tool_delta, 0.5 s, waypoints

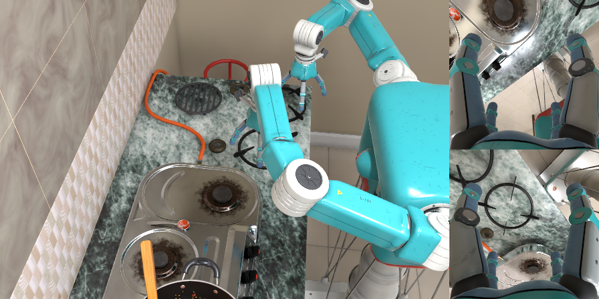R 229 1048 1231, 0 100 0, -7 0 -100, 126, tips 0 -73 123, 72 0 123, 0 72 123, -72 0 123. L 86 968 934, 0 100 0, 7 0 100, 126, tips 0 73 123, 73 0 123, 0 -73 123, -73 0 123. Base. Camera 1299, -1 73 69, 100 1 0

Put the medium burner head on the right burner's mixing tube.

R498501500500500500500 L502499501500500500500 B500494572
